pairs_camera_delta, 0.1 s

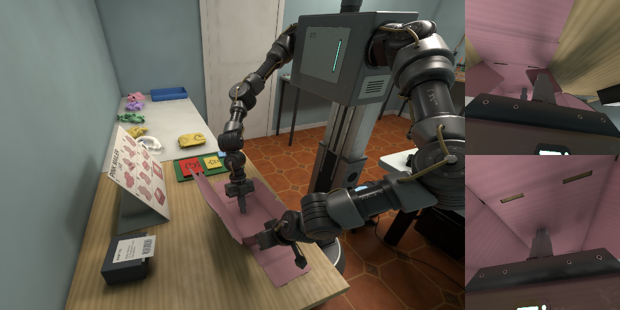R 44 226 868, 16 98 15, 92 -20 32, 0. L 94 284 693, -35 51 79, -88 10 -46, 0. Base. Camera 667, 0 -85 -53

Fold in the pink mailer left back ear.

R: position x=+1 y=+6 z=+2 rotation rx=+0.0 ry=+0.1 rz=-0.1 | L: position x=-15 y=-19 z=+29 rotation rx=-9.0 ry=-0.4 rz=-2.2 | base forward=+0 left=+0 turn_left=+0.0
